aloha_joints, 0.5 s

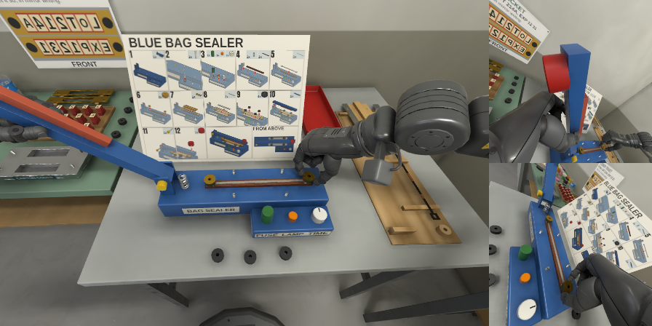R joints 133 64 -119 130 -91 47 -158, 420 -165 87, 0 0 -100, 69 72 0, 11, tips 15 28 125, 15 65 126, 6 43 74, -10 40 66, -21 39 60. L joints 98 97 -84 117 164 -36 11, 432 269 243, -3 -99 -17, -100 3 0, 16, tips 15 -25 124, 15 -66 126, 6 -45 62, -10 -43 55, -22 -41 51. Torso joints 172. Base. Head -4 40. Camera 166 -5 446, 64 -5 -77, -7 -100 1
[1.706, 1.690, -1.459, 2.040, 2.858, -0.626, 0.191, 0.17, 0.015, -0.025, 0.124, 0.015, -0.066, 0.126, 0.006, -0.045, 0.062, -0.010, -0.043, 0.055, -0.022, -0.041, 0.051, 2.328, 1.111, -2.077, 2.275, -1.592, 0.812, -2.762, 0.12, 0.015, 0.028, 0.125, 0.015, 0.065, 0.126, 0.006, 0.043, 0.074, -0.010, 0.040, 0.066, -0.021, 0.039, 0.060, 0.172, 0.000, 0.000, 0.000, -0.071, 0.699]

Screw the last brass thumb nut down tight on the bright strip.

[1.707, 1.691, -1.456, 2.041, 2.855, -0.628, 0.197, 0.01, 0.018, -0.040, 0.120, 0.017, -0.051, 0.122, 0.006, -0.045, 0.062, -0.010, -0.043, 0.055, -0.021, -0.041, 0.051, 2.289, 0.910, -1.984, 2.423, -2.000, 1.308, -1.542, 0.00, 0.016, 0.040, 0.121, 0.017, 0.051, 0.122, 0.006, 0.044, 0.069, -0.010, 0.040, 0.061, -0.020, 0.039, 0.056, 0.171, 0.000, 0.000, 0.000, -0.070, 0.699]
